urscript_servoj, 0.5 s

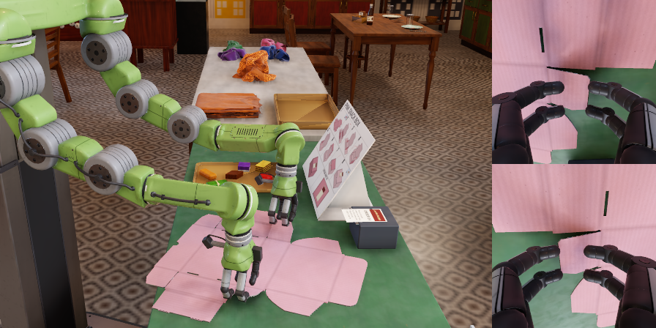R joints 0 30 35 27 152 111 55, 641 -163 31, 1 14 -99, 1 99 14, 29, tips 18 -25 133, 18 20 130, -18 20 130, -18 -24 132. L joints 1 33 24 38 149 116 50, 642 177 31, 1 -14 -99, 0 99 -14, 29, tips 18 25 133, 18 -20 130, -18 -20 130, -18 24 132. Torso joints 689. Base. Camera 999 -1158 797, -31 87 -39, 94 34 1
servoj([0.0019, 0.5156, 0.6136, 0.4687, 2.6571, 1.9326, 0.9539]) # right
rq_move(197) # right
set_thumb([0.018, -0.025, 0.133]) # right
set_index([0.018, 0.020, 0.130]) # right
set_middle([-0.018, 0.020, 0.130]) # right
set_ring([-0.018, -0.024, 0.132]) # right
servoj([0.0259, 0.5714, 0.4202, 0.6644, 2.6073, 2.0266, 0.8768]) # left
rq_move(197) # left
set_thumb([0.018, 0.025, 0.133]) # left
set_index([0.018, -0.020, 0.130]) # left
set_middle([-0.018, -0.020, 0.130]) # left
set_ring([-0.018, 0.024, 0.132]) # left
set_torso([0.689])
set_base([0.000, 0.000, 0.0000])

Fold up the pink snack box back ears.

servoj([-0.0639, 0.5152, 0.6756, 0.4765, 2.6135, 2.0281, 0.9791]) # right
rq_move(223) # right
set_thumb([0.018, -0.018, 0.129]) # right
set_index([0.018, 0.014, 0.128]) # right
set_middle([-0.018, 0.014, 0.128]) # right
set_ring([-0.018, -0.016, 0.129]) # right
servoj([-0.0400, 0.5629, 0.4846, 0.6820, 2.5555, 2.1333, 0.8938]) # left
rq_move(222) # left
set_thumb([0.018, 0.018, 0.129]) # left
set_index([0.018, -0.014, 0.128]) # left
set_middle([-0.018, -0.015, 0.128]) # left
set_ring([-0.018, 0.016, 0.128]) # left
set_base([0.000, 0.000, 0.0001])
